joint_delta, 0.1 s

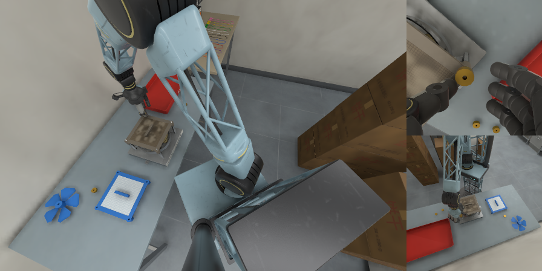R joints -33 26 -9 108 4 44 27, 631 262 179, 5 0 -100, 99 -9 5, 43, tips 0 -36 176, 30 30 178, 0 30 178, -30 30 178. Torso joints 490. Camera -2 175 804, 44 -21 -87, -43 -90 0

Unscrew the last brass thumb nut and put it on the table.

R481494501510496495521496t500503500i500500500m500500499r500500500
